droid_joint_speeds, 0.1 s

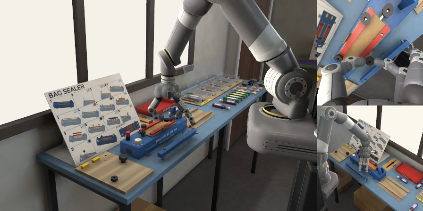R joints -19 35 -43 119 25 48 99, 502 -139 91, 0 1 -100, -94 -34 0, 20, tips 0 -24 158, 30 112 167, 0 19 160, -30 112 167. Torso joints 771. Base. Camera 196 1032 595, 27 -90 -34, -96 -29 3

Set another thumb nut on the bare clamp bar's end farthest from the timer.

[0.48, 0.16, -0.01, -0.20, 0.04, 0.11, -0.29, 0.97, 0.000, 0.000, 0.000, 0.000, -0.013, 0.008, 0.000, -0.011, 0.003, 0.000, -0.015, 0.007, 0.002, 0.000, 0.000, 0.00]
